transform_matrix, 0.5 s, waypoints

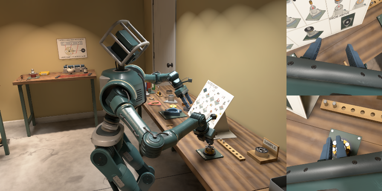R 517 -134 63, 39 45 -80, 75 -66 0, 11. L 429 190 164, 51 -19 -84, -37 -93 -1, 63. Base. Camera 302 -1280 676, -11 95 -29, 99 11 -3
right matrix: 0.529 0.754 0.389 0.517 0.606 -0.656 0.449 -0.134 0.594 -0.002 -0.804 0.063; gripper: 0.011
left matrix: 0.779 -0.368 0.508 0.429 -0.313 -0.930 -0.194 0.190 0.544 -0.008 -0.839 0.164; gripper: 0.063
base: 0.000 0.000 0.000

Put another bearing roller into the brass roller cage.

right matrix: 0.530 0.755 0.387 0.517 0.606 -0.656 0.450 -0.134 0.593 -0.004 -0.805 0.057; gripper: 0.008
